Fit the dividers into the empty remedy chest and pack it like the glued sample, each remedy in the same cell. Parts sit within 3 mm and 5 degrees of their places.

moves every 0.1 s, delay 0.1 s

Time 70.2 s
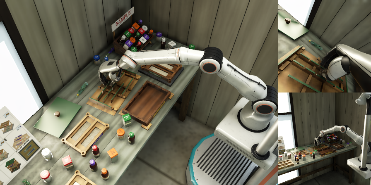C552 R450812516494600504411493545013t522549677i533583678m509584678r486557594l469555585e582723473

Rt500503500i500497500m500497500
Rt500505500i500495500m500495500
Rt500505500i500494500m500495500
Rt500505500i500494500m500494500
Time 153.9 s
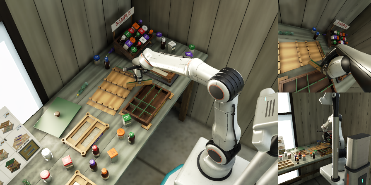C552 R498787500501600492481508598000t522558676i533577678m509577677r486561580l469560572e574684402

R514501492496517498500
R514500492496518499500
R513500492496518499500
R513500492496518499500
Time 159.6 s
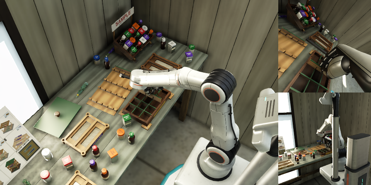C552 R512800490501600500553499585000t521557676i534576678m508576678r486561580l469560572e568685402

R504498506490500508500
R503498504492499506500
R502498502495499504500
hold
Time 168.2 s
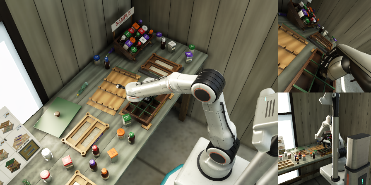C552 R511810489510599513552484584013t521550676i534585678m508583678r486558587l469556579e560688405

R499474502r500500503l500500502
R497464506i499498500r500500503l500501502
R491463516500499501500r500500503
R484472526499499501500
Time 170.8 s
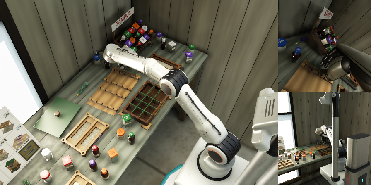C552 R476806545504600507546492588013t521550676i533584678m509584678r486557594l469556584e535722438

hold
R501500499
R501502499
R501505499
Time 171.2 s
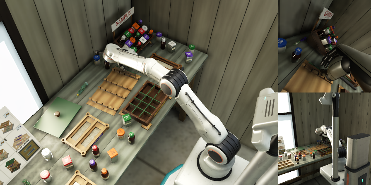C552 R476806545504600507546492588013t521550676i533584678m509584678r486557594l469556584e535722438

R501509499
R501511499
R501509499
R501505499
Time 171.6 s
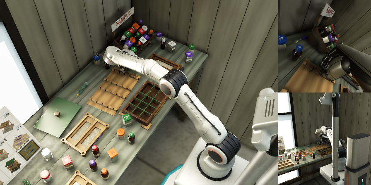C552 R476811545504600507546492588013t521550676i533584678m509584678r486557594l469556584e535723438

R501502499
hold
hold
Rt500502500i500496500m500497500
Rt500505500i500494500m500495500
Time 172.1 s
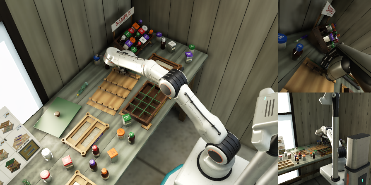C552 R476812545504600507546492588013t521550676i533584678m509584678r486557594l469556584e535723438

Ri500494500m500495500
Rt500504500i500493499m500495500
Rt500504500m500495500
Rt500500499i500498500m500498500
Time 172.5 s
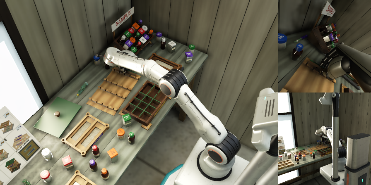C552 R476812545504600507546492588002t521554677i534576678m509578678r486557594l469556584e535723438

Rt501512496i499495498m499496497r500501498l501500499
Rt503524491i497489495m499491494r500500496l501501496
R500498500t504532486i496485493m499487492r500500496
R500494500t504530487r500500496l501501496
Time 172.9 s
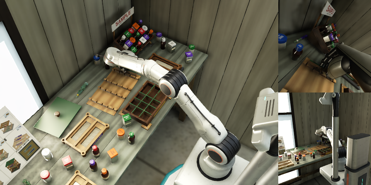C552 R476812545504600507546492588000t521556676i534575678m509577677r486557591l470556582e535723438

R501488499m498486493r500500496l501501497
R501480499r500500496l501501497
R501475499r500501496l500501497
R501479499t504529488r500501496l500500497
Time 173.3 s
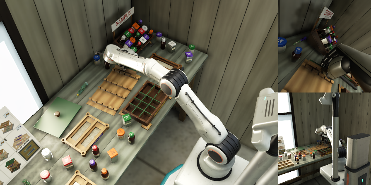C552 R476805545504600507546492588000t521557676i533575678m508577677r486557586l470558578e535722438

R500485500i497484494r499501496l500501497
R501493500
R501497500r499501497l500501497
hold
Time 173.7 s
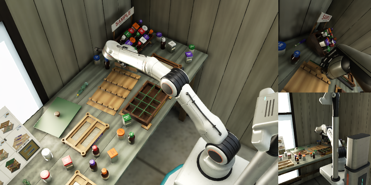C552 R476801545504600507546492588000t521557676i534575678m508577677r486558582l469559574e536721437

Rr500502498
R501498499
R501493499
R502485498r499502499
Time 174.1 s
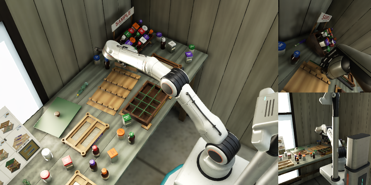C552 R476800545504600507546492588000t521557676i534575678m508577677r486560580l469559572e536721437

R507476493499501501500
R514471486498502501500
R525475477496503502500
R534486468495503503500
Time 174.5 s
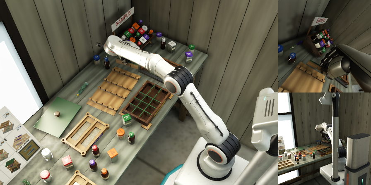C552 R480790541502600505548494588000t521557676i534575678m508577677r485561579l469559572e539715434

R539494464494504503500
R540498463493505503500
R540500463493505503500
R540500463494504502500
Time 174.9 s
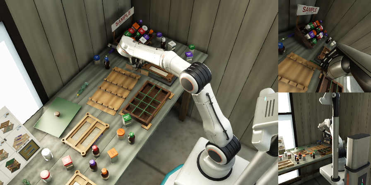C552 R496788525496600497553505585000t521557676i534575678m508577677r485561579l469559572e553698424

R540500463494504502500
R539501463493504503500
R534507468494504503500
R529515474495503502500
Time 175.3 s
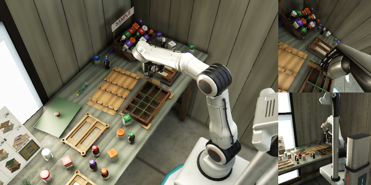C552 R513788508490599490557514581000t521557676i534575678m508577677r485561579l469559572e567688412

R521523481496502500500
R511525489497502500500i495484493m499487494
R505522495
R503516498
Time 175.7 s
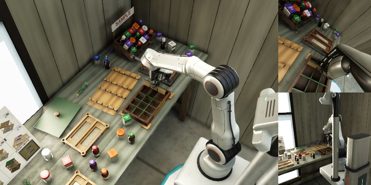C552 R520798501488598485560519578000t521557676i534575678m508577677r485561579l469559572e571685408

R501507499
hold
hold
hold
R501500500
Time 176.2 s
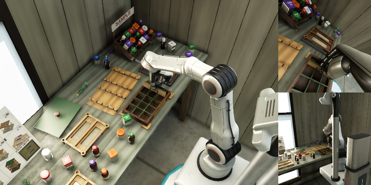C552 R520801501488598485560519578000t521557676i533575678m508576677r485561579l469559572e570686409

R501502500501499500500
R501505500
R500506499501499500500
R499505500
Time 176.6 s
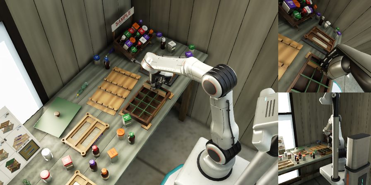C552 R521803501489598486559518579000t521557676i533575678m508576677r485561579l469559572e570686409

R500503499
R502501499
R502500498
R502500499
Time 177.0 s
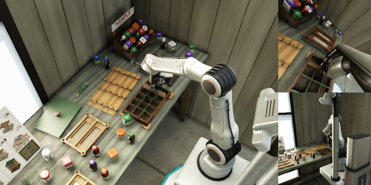C552 R520805501489598486558518579000t521557676i533575678m508576677r485561579l469559572e570686410

hold
R501501500
R500501500
hold
R501500500
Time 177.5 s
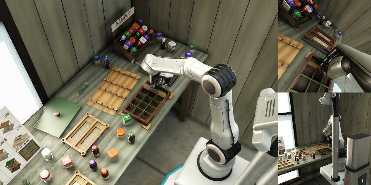C552 R521805501489598486558518579000t521557676i533575678m508576677r485561579l469559572e570686410

R502500501
R502500502
R501500501501500499500
R499499498505500497500
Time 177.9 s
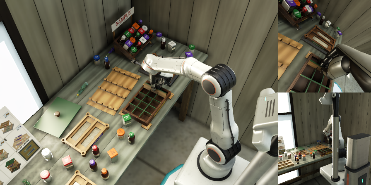C552 R521805502489598486558518579000t521557676i533575678m508576677r485561579l469559572e570686410

R498499495509500494500
R497499493510500493500
R496500493511500493500
R496502493511500493500
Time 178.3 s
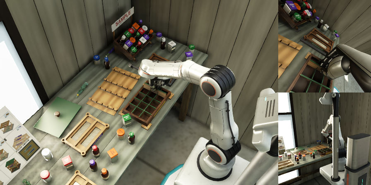C552 R520805501496600496559505580000t521557676i533575678m508577678r485561579l469559572e568686408

R496502494510500493500
R498501496507500495500
hold
hold
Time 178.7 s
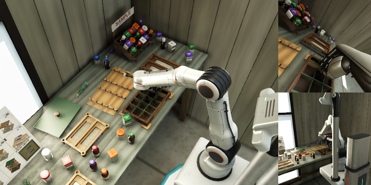C552 R519805499505599511559488580000t521557676i533575678m508577678r485561579l469559572e565687407

Ri496483492
hold
R501501500
R501503500
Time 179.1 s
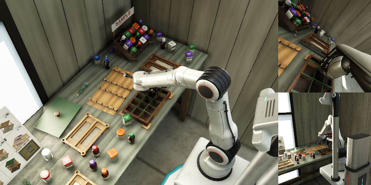C552 R519805499505599511559488580000t520557676i533575678m508577678r485561579l469559572e565687407

R501504499
R500504499
R500504500
R501504500
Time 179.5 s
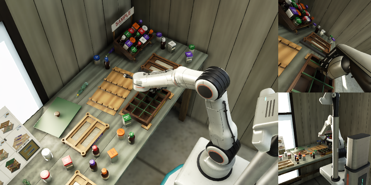C552 R519807499505599511559488580000t520557676i532575678m508577678r485561579l469559572e564687407

R501504500
R501504499
R501504500
R501504500
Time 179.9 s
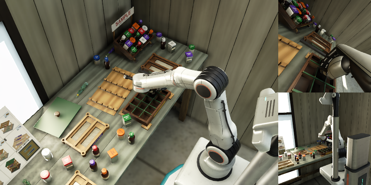C552 R519809499505599511559488580000t520557676i532575678m508577678r485561579l469559572e563688408

R501504500
R501504500
Rt504528488m500487493
hold
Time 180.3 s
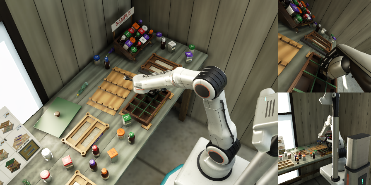C552 R519811499505599511559488580000t520557676i532575678m508576677r485561579l469559572e562688409

hold
R501499500
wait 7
Rt502520493i498488495m499491496
Rt501506498i499496499m500497499r501500500l499500500
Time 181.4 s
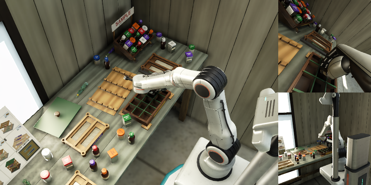C552 R519811499505599511559488580000t521556676i532575678m509576677r485561579l469559572e562688409

Rt500499500i500501500m500501500
Rt500499500i500501500m500501500
Rt500499500i500502500m500502500
Rt500498500i500502500m500502500
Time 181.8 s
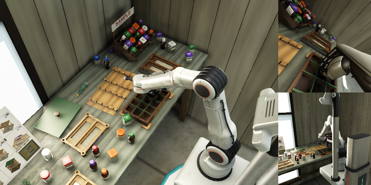C552 R519811499505599511559488580002t520554676i533576678m509578678r486561579l468559572e562688409

Rt500496500i500506500m500505500r499499502l501500502
Rt501495500r499499505l502496504
Rt501497500r499498505l501499506
Ri501502500r500498509l502497505
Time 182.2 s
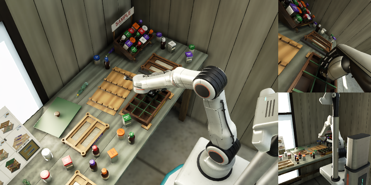C552 R519811499505599511559488580010t520550676i533581678m509582678r486560582l468558574e562688409

R501498499m500501500r500499506l501499507
R501494499r500501505
R500486499r500500503l500501504
R499473498500499500500l501500502
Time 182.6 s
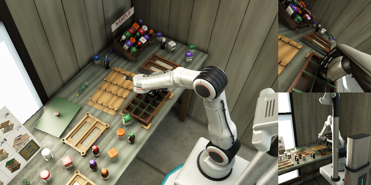C552 R519810499505599511559488580013t521549676i534583678m509584678r486558590l470555582e563688408

R497462494500498500500t500496500i500504500m500504500r500499502
R491462484499494500500t500491500i500510500m500510500r500499502
R484469473498490501500t500486500i500515500m500515500
R478481463498486501500t500488500i500512500m500512500
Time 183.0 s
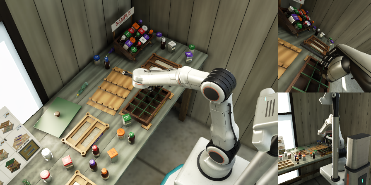C552 R517796496505599511555488583021t521545676i534588678m509588678r486558593l470555584e569685402

R474491458498484500500i500507500
R472498456497483500500
R472500456497483501500
R472500456497483501500
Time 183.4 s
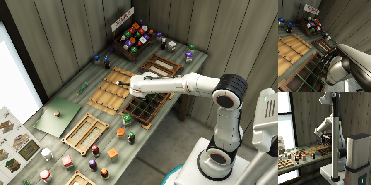C552 R505791478502600510535490593045t521534676i534600678m509600678r486557594l470555584e576682393

R472500456496483501500
R471500455496483501500
R471501455496482500500
R471500456496482500500
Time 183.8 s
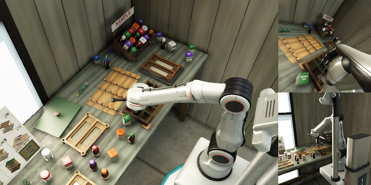C552 R493791458500600507510493599045t521533676i534600678m509600678r486557594l470555584e581681389

R471500456496483500500
R472501457497483500500
R474505460497484500500
R480514469497488501500
